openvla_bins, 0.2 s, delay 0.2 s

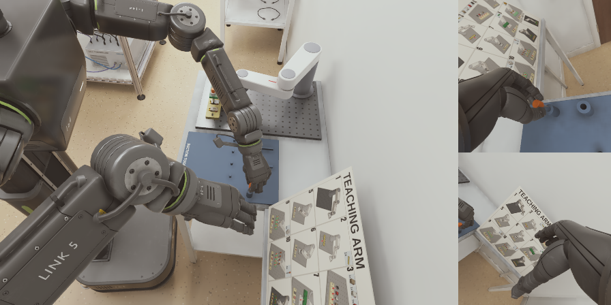R -18 104 478, -2 57 82, 100 -3 4, 81, tips 13 -10 103, 18 89 104, 3 90 105, -11 90 102, -24 88 86. L 63 94 829, -2 56 83, -41 -76 51, 10, tips 13 -28 105, 20 -50 106, 5 -51 105, -9 -34 55, -18 -33 49. Base. Camera 807, 2 -57 -82

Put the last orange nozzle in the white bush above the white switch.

128 128 128 128 128 128 255 128 128 128 128 128 128 128 128 128 128 128 128 128 128 128 128 128 128 128 128 128 0 129 121 126 127 131 127 128 131 127 128 128 126 128 128 127 128 128 128
